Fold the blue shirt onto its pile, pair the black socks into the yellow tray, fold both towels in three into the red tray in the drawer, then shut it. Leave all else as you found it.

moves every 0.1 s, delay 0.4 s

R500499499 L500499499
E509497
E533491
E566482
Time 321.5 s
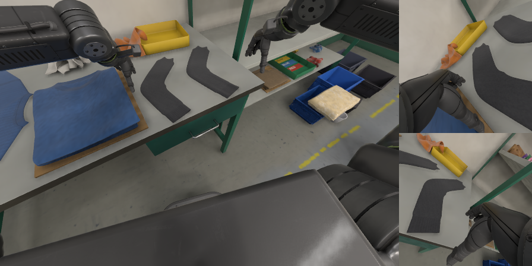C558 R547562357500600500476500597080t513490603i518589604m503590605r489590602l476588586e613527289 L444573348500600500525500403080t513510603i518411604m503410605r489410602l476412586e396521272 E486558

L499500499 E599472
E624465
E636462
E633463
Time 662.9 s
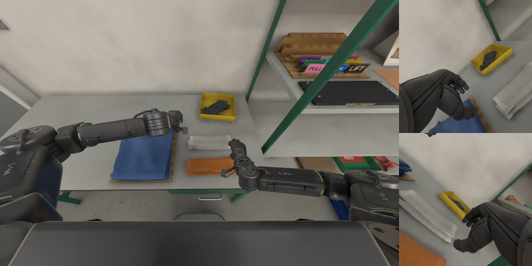C555 R539642325499590544499456590038t513514604i518565605m503565605r490565602l477567592e610591267 L479616342508599514489515402038t513486604i518436605m503435605r489435602l477433592e400574290 E500554

R497498494507500500500e498509490 L484477509503502499500
R497498494506500500500e498509490 L485479508
R498499495505500500500e498508491 L487483507502501499500
Re498507493 L491489504
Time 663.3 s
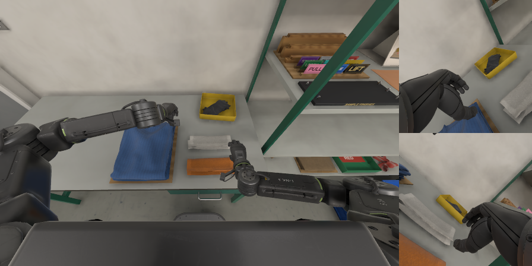C555 R538641324499586550499450586038t513514604i518565605m503565605r490565602l477567592e610594264 L474609345510598516488517402038t513486604i518436605m503435605r489435602l477433592e395570288 E500554

R499500498 L495494502
hold
hold
hold
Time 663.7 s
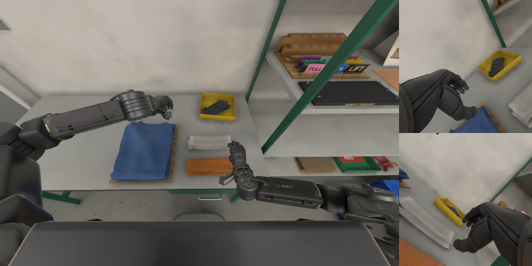C555 R537640322499583556499444583038t513514604i518565605m503565605r490565602l477567592e609597260 L469602348511598518486520403038t513486604i518436605m503435605r489435602l477433592e392566285 E500554

hold
B494502500
B482507500
B470512501
B459516501
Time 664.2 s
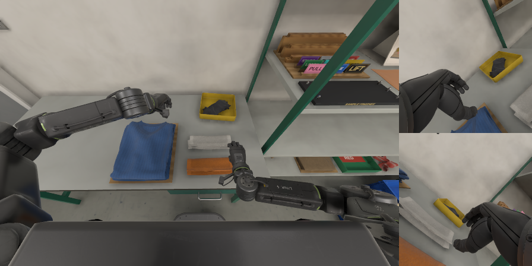C555 R537640322499582557499443582038t513514604i518565605m503565605r490565602l477567592e609598259 L468600349512598519486520403038t513486604i518436605m503435605r489435602l477433592e391565285 E500554

B450518501
L499499498 B444521501
B442522501
B442522501
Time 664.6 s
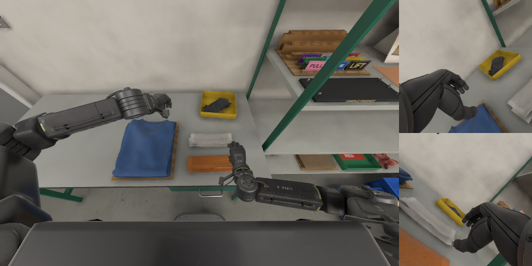C555 R537640321499582557499443582038t513514604i518565605m503565605r490565602l477567592e608598257 L468600348511598518486520403038t513486604i518436605m503435605r489435602l477433592e389565282 E500554

B444521501
B449519501
B458516501
B468512500
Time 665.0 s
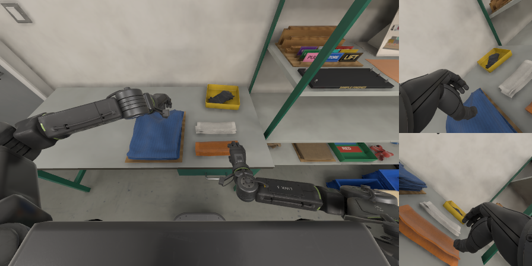C555 R537640322499582558499442582038t513514604i518565605m503565605r490565602l477567592e609598259 L468600349512597519486521403038t513486604i518436605m503435605r489435602l477433592e391565285 E500554

B479508500
hold
R502501502
hold
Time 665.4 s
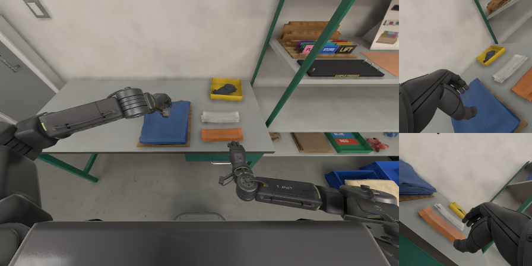C554 R537640323500582558499442582038t513514604i518565605m503564605r490565602l477567592e609598261 L468600350512597519486521403038t513486604i518436605m503435605r489435602l477433592e392565287 E500554

hold
hold
hold
hold
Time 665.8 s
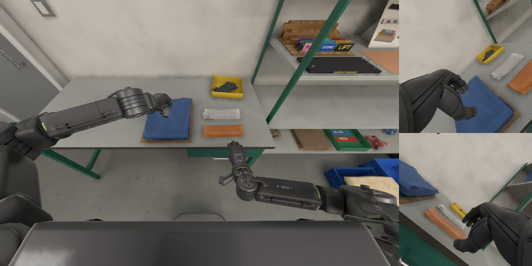C554 R537640323500582558499442582038t513514604i518565605m503565605r490565602l477567592e609598260 L468600350512597519486521403038t513486604i518436605m503435605r489435602l477433592e391565286 E500554

hold
hold
hold
hold
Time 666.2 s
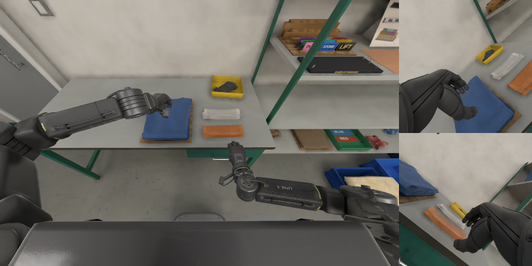C555 R537640322499582557499443582038t513514604i518565605m503565605r490565602l477567592e609598259 L468600349512598519486520403038t513486604i518436605m503435605r489435602l477433592e391565285 E500554

hold
R500501499 L500501499
R500506499e500506501 L500506499e501507501
R500513499e500514501 L500513499e501514501
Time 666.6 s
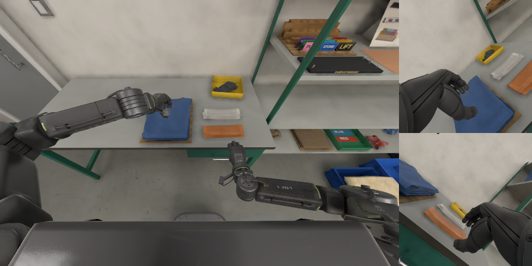C555 R537640322499582557499443582038t513514604i518565605m503565605r490565602l477567592e609598259 L468600349512598519486520403038t513486604i518436605m503435605r489435602l477433592e391565285 E500554

R500521499e500522500 L500521499e500522500
R500528500e499527500 L500528499e500527500
R500532500e498529499 L500532499e501530500
R500531499e499528500 L500531499e501529500
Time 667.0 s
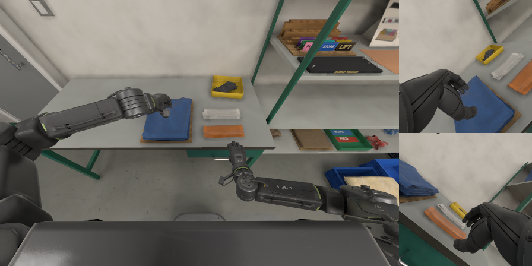C555 R537640322499582557499443582038t513514604i518565605m503565605r490565602l477567592e609598259 L468600349512598519486520403038t513486604i518436605m503435605r489435602l477433592e391565285 E500554

R500528499e499527500 L500528499e501528500
R500525499e500526500 L500525499e500526501
R500524499e500526500 L500524499e500526501
R500526499e500526500 L500526499e500526501
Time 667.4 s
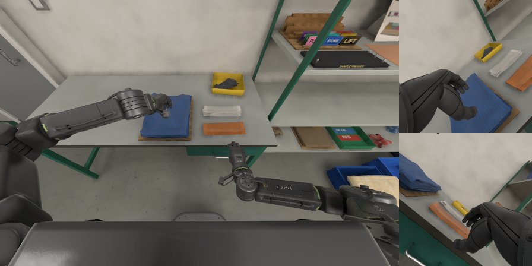C555 R537641322499582557499443582038t513514604i518565605m503565605r490565602l477567592e609598259 L468601349512598519486520403038t513486604i518436605m503435605r489435602l477433592e391566285 E500554

R500526499e500526501 L500526499e500526500
R500526499e500526501 L500526499e500527500
R500524499e500526501 L500524499e500526501
R500525499e500527500 L500525499e500527501
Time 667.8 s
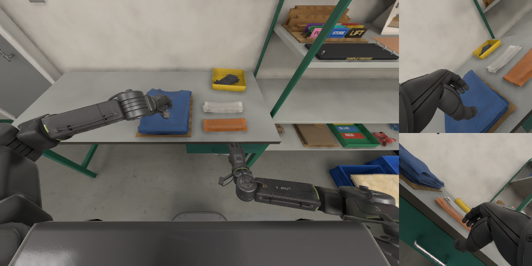C555 R537642322499582557499443582038t513514604i518565605m503565605r490565602l477567592e609599259 L468602349512598519486520403038t513486604i518436605m503435605r489435602l477433592e391566285 E500554

R500524499e501526500 L500523499e500526501
R500520499e502524501 L500519499e500524501
Re501516501 L500512499
hold
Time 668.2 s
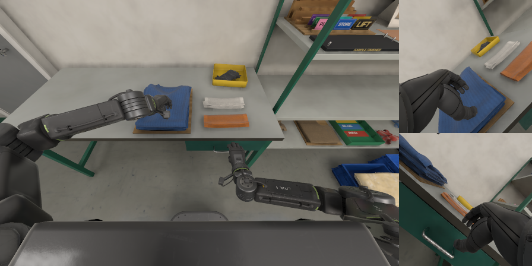C555 R537642322499582557499443582038t513514604i518565605m503565605r490565602l477567592e609599259 L468602349512598519486520403038t513486604i518436605m503435605r489435602l477433592e391566285 E500554

R500501499
hold
hold
hold
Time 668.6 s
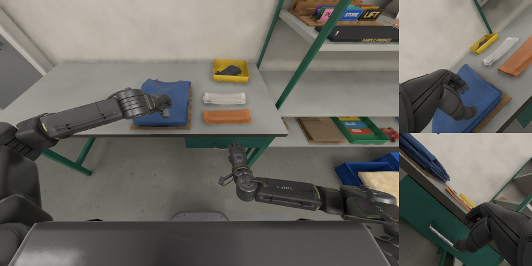C555 R537640322499582557499443582038t513514604i518565605m503564605r490565602l477567592e609598259 L468600349512598519486520403038t513486604i518436605m503435605r489435602l477433592e391565285 E500555

hold
Rt501500500i500501500
Rt517509500i501513500m500506502r500501500
Rt538527492i502529495m500519502r499510501l498504499
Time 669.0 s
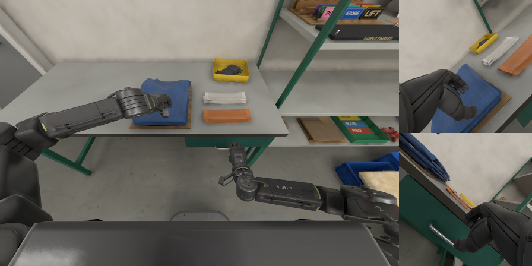C555 R537640322499582557499443582038t513514604i518565605m503565605r490565602l477567592e609598259 L468600349512598519486520403038t513486604i518436605m503435605r489435602l477433592e391565285 E500554

Rt543545478i504545484m500547494r498528498l494516495
Rt527556465i504540480m501551485r497543489l492526489 L500499499
Rt498552463i503527482m501539483r497544480l492528484
Rt487534475i501512489l495521485
Rt491513490i500502498m500509492r499509493l498508493
Rt496502499i499490507m500500499r500498501l499502498
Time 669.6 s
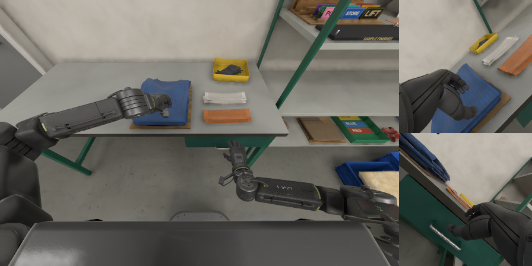C555 R537640322499582557499443582040t539528603i519584604m503577607r489571603l476569592e609598259 L468600349512598519486520403038t513486604i518436605m503435605r489435602l477433592e391565285 E500554

Rt502498502i498471512m500482509r501486509l500496503
Rt503496503i498457506m500459510r502469510l503482508
Rt504496503i498463498m500454504r502462505l505467506
Ri499477493m500465495r502463496l505465499
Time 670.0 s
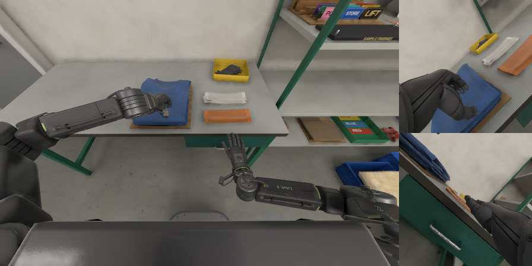C555 R537640322499582557499443582023t550586563i522618584m504624590r486619585l467601575e609598259 L468600349512598519486520403038t513486604i518436605m503435605r489435602l477433592e391565285 E500554

Rt502498501r501479494l503477495
Rm500493496
Ri500499499r500496498l500496498
R500501500501500500500l500498498
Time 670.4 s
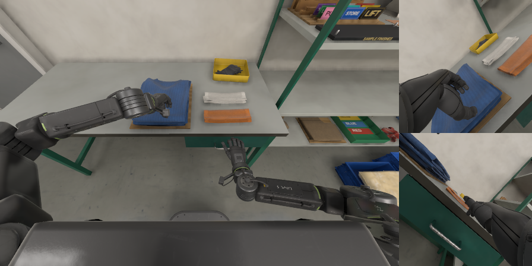C555 R537640322499582557499443582000t552582566i520577593m504588600r488588596l470582583e609598259 L468600349512598519486520403038t513486604i518436605m503435605r489435602l477433592e391565285 E500554

R500505501503499500500
R500510503505498500500r500500499l500499499e497507493
R501517505509497501500e495511489
R501522508511496501500
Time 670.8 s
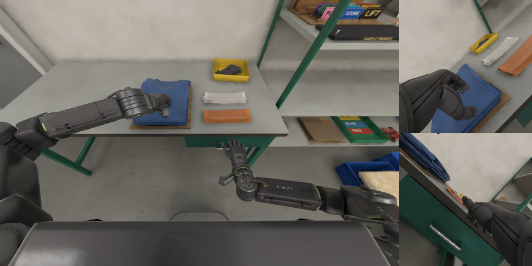C555 R537640322499582557499443582000t554581567i519568588m504571593r489567590l473559578e609598259 L468600349512598519486520403038t513486604i518436605m503435605r489435602l477433592e391565285 E500554

R501524510513495501500
R500524511513495501500
R500523512513495501500
R500523513513495501500
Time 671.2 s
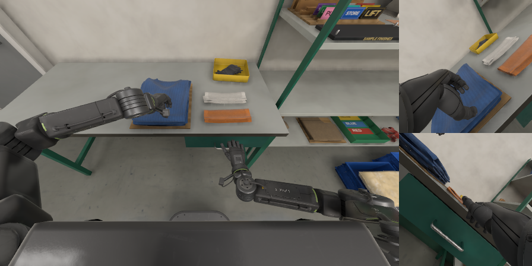C555 R537644324498578563498437578000t554580567i519567588m504570593r489566589l473558576e608600257 L468600349512598519486520403038t513486604i518436605m503435605r489435602l477433592e391565285 E500554

R500522514513495501500
R500521515513495501500
R499519516512497501500
R499516517510498501500
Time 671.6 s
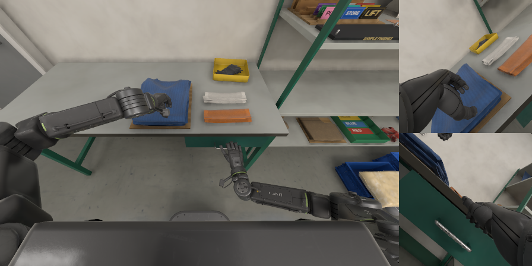C555 R537652328493567574494426567000t554580567i519567588m504570593r489566589l473557576e605604256 L468600349512598519486520403038t513486604i518436605m503435605r489435602l477433592e391565285 E500554

R500512515508500501500
R500509512506500501500
hold
hold
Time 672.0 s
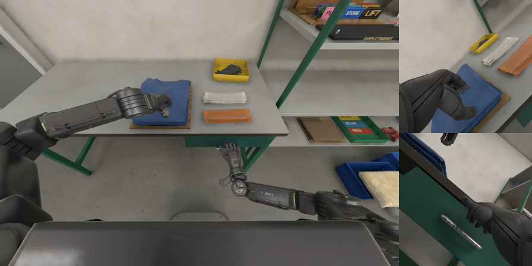C555 R537658334489555582492417555000t554580567i519567588m504570593r489566589l473557576e599608258 L468600349512598519486520403038t513486604i518436605m503435605r489435602l477433592e391565285 E500554

hold
hold
hold
hold
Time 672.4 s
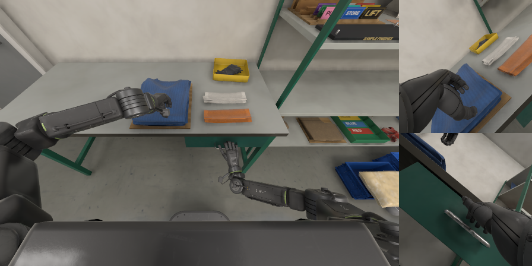C555 R537661338488550586493413549000t554580567i519567588m504570593r489566589l473557576e594611261 L468600349512598519486520403038t513486604i518436605m503435605r489435602l477433592e391565285 E500554

R501500500
hold
R501500500
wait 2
R500500501500499500500
R500501502500497500500
R501503503500494500500
R501504503500493500500
R501505502500494500500
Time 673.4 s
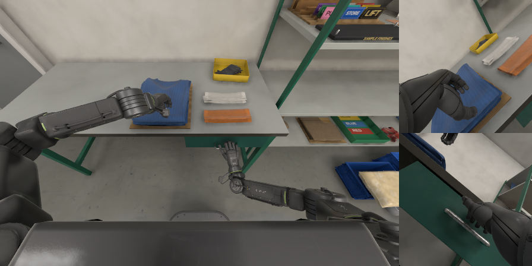C555 R537661338488550586493413549000t554580567i519567588m504570593r489566589l473557576e593611261 L468600349512598519486520403038t513486604i518436605m503435605r489435602l477433592e391565285 E500554

R501506501500496500500
R500507500
R500508499
R500509499
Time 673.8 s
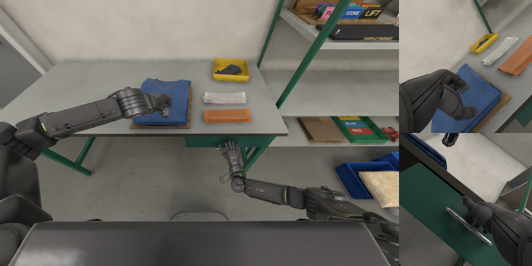C555 R537662339483550585491413549000t554580567i519567588m504570593r489566589l473557576e594610262 L468600349512598519486520403038t513486604i518436605m503435605r489435602l477433592e391565285 E500554

R500510499
R500509499
R500507498
hold
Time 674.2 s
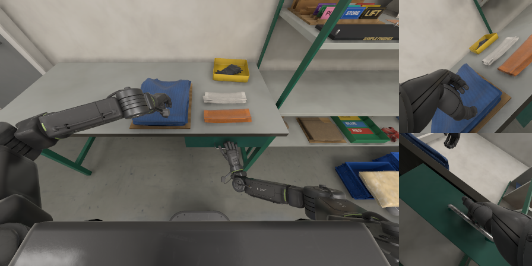C555 R537665340480550584489413549000t554580567i519567588m504570593r489566589l473558576e593611263 L468600349512598519486520403038t513486604i518436605m503435605r489435602l477433592e391565285 E500554

hold
R500500499
Rl501499500
hold
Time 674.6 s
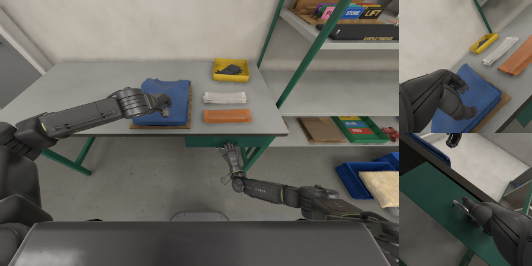C555 R537668340480550584489413549000t554580567i519567588m504570593r489566589l473558577e591612263 L468600349512598519486520403038t513486604i518436605m503435605r489435602l477433592e391565285 E500554

hold
R500500496
R500500493
R500500490l500499500
R500500488
R500500485
R500500484l500497498
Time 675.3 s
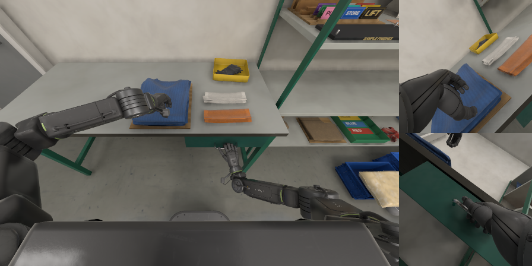C555 R537669340480550584489413549000t554580567i519567588m504570593r489566589l474558577e590612263 L468600349512598519486520403038t513486604i518436605m503435605r489435602l477433592e391565285 E500554

R500500484
R500500486l501496498
R500500489l501496498
hold
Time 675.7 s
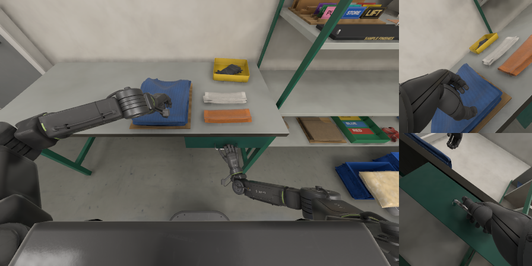C555 R537669337480551584488414549000t554580567i519568588m504570593r489566589l473560578e592612261 L468600349512598519486520403038t513486604i518436605m503435605r489435602l477433592e391565284 E500554

Rl501495498
R500500494
hold
hold
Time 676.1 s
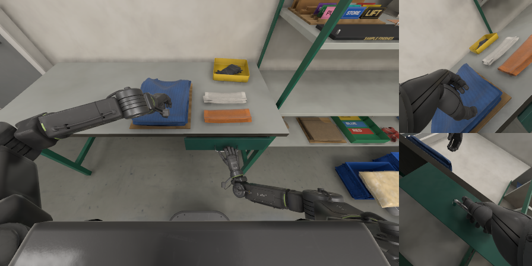C555 R537669334480551584488414550000t554580567i519568588m504570593r489566589l473559577e593612260 L468600349512598519486520403038t513486604i518436605m503435605r489435602l477433592e391565284 E500554

R500500491l501495498
R500500486
R500500479e502504486
R501500474e503505482
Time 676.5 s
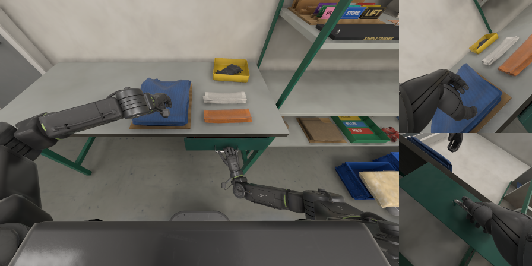C555 R537669333480551584488414550000t554580567i519568588m504570593r489566589l473559576e593612260 L468600349512598519486520403038t513486604i518436605m503435605r489435602l477433592e391565284 E500554

R501500470e503505478
R501500469l501495499e502505476
R500500468e502505477
R500500469e502505476
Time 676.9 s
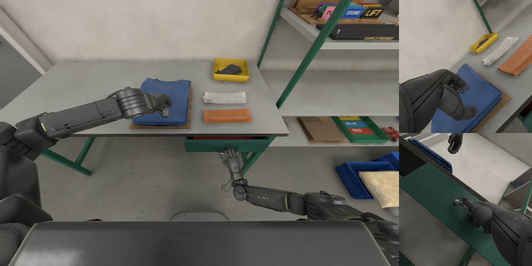C555 R537669330480551583488414550000t554580567i519568588m504570593r489566589l473558576e593612258 L468600349512598519486520403038t513486604i518436605m503435605r489435602l477433592e391565284 E500554

R500500469e501505475
R501500469e501504477
R501500468e500503476
R500501468e499503475
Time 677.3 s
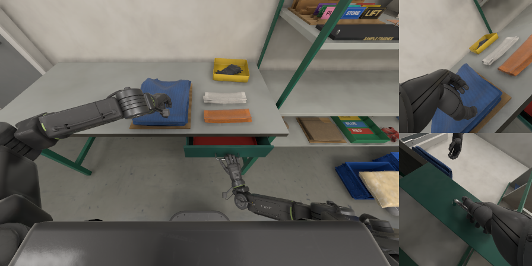C555 R537669323480551583488414550000t554580567i519568588m504570593r489566589l473558576e595613251 L468600349512598519486520403038t513486604i518436605m503435605r489435602l477433592e391565284 E500554

R500501468e498503473
R500501468e498503472
R500500468l502495498e498502475
R500500469e498502476
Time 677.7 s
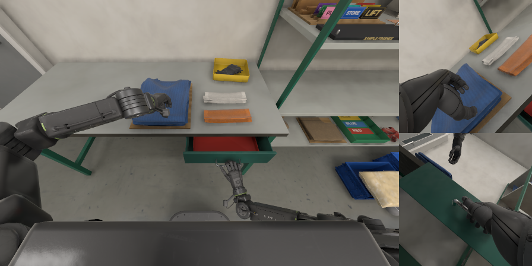C555 R537669313480551583488414550000t554580567i519568588m504570593r489566589l473558576e597613244 L468600349512598519486520403038t513486604i518436605m503435605r489435602l477433592e391565285 E500554

R500500469e497501475
R500501470e496501473
R500501473e495501476
R500500477l500496499e495501480
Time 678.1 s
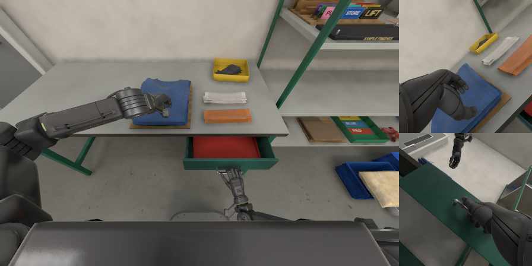C555 R537669304480551583488414550000t554580567i519568588m504570593r489566589l474557576e597614236 L468600349512598519486520403038t513486604i518436605m503435605r489435602l477433592e391565285 E500554

R500500484
hold
hold
hold
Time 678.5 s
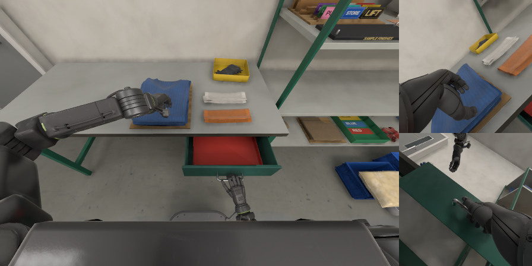C555 R537669297480551583488414550000t554580567i519568588m504570593r489566589l474557576e597613228 L468600349512598519486520403038t513486604i518436605m503435605r489435602l477433592e391565285 E500554

R500501490
R500500485
R500500480l501496499
R500500480e496500487
R500500484e495501488
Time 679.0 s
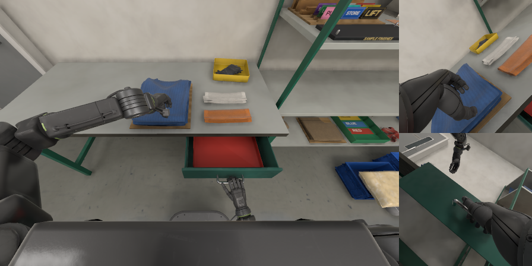C555 R537669294480551584488414550000t554580567i519568588m504570593r489566589l473557576e597613226 L468600349512598519486520403038t513486604i518436605m503435605r489435602l477433592e391565285 E500554

hold
hold
hold
hold
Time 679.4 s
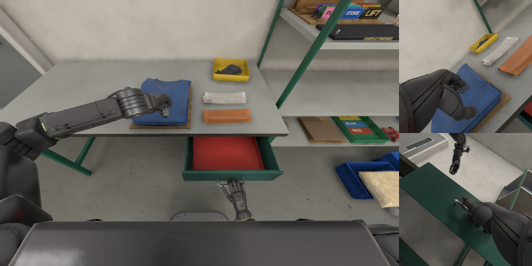C555 R537669290480551583488414550000t554580567i519568588m504570593r489566589l473558577e597612224 L468600349512598519486520403038t513486604i518436605m503435605r489435602l477433592e391565285 E500554

R500501490
R500501485e496501489
R500500480l500496498e495500485
R500500480e494500483
R501500484
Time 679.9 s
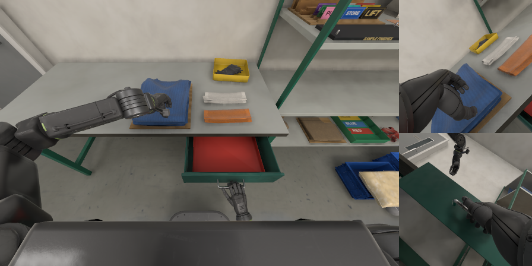C555 R537669288480551584488414550000t554580567i519568588m504570593r489566589l473558577e597612222 L468600349512598519486520403038t513486604i518436605m503435605r489435602l477433592e391565285 E500554

hold
hold
Rl501497499
hold
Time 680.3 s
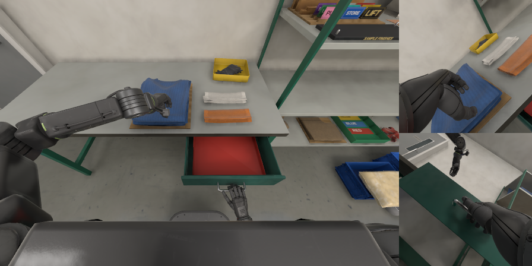C555 R537669284479551583488414550000t554580567i519568588m504570593r489566589l473558576e597612219 L468600349512598519486520403038t513486604i518436605m503435605r489435602l477433592e391565285 E500554

L501499498
R500500492
R500500487
R500500482e494499487
R501500479e493499483
R501500482
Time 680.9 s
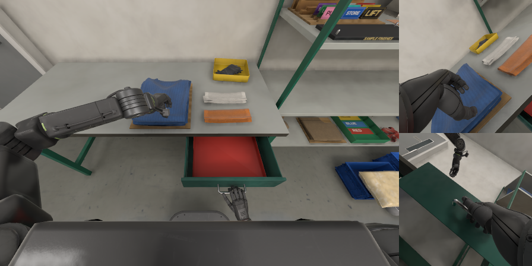C555 R537669283480551584488414550000t554580567i519568588m504570593r489566589l473558576e596612217 L468600349512598519486520403038t513486604i518436605m503435605r489435602l477433592e391565285 E500554

R500500487
hold
hold
R501500495
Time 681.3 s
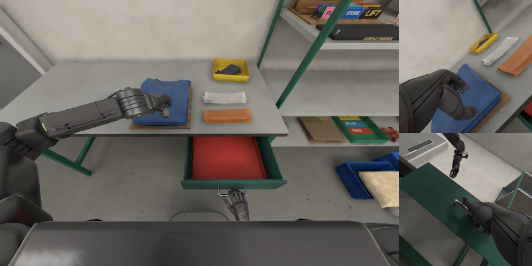C555 R537669279479551583488414550000t554580567i519568588m504570593r489566589l473558576e596611214 L468600349512598519486520403038t513486604i518436605m503435605r489435602l477433592e391565285 E500554

hold
R501500494
R500500490
R500500485e494500488
R500500481l501496498e493499485
R501500480e492498484
